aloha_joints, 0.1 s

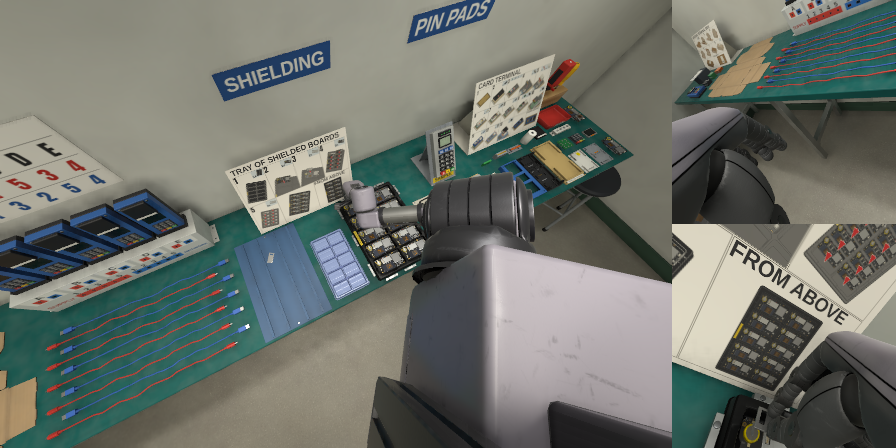R joints -34 33 97 -13 -55 93, 244 -539 49, 1 0 -100, 42 -91 0, 0, tips 15 39 124, 21 54 126, 5 45 65, -12 42 58, -28 39 52. L joints -43 43 134 9 -52 37, 299 359 194, 0 0 -100, -100 0 0, 96, tips 15 12 123, 26 -105 124, 5 -106 125, -16 -106 122, -40 -102 103. Torso joints 614. Base. Head -76 66. Camera 174 -58 900, 10 -40 -91, -97 -24 0
[-0.747, 0.746, 2.345, 0.154, -0.911, 0.645, 1.00, 0.015, 0.012, 0.123, 0.026, -0.105, 0.124, 0.005, -0.106, 0.125, -0.016, -0.106, 0.122, -0.040, -0.102, 0.103, -0.600, 0.576, 1.688, -0.221, -0.959, 1.622, 0.00, 0.015, 0.039, 0.124, 0.021, 0.054, 0.126, 0.005, 0.045, 0.065, -0.012, 0.042, 0.058, -0.028, 0.039, 0.052, 0.614, 0.000, 0.000, 0.000, -1.326, 1.148]

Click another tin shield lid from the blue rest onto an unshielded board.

[-0.748, 0.747, 2.345, 0.152, -0.911, 0.646, 1.00, 0.015, 0.012, 0.123, 0.026, -0.105, 0.124, 0.005, -0.106, 0.125, -0.016, -0.106, 0.122, -0.040, -0.102, 0.103, -0.676, 0.639, 1.672, -0.218, -0.890, 1.699, 0.00, 0.016, 0.047, 0.122, 0.021, 0.046, 0.123, 0.005, 0.045, 0.065, -0.011, 0.041, 0.058, -0.027, 0.039, 0.053, 0.614, 0.000, 0.000, 0.000, -1.325, 1.148]
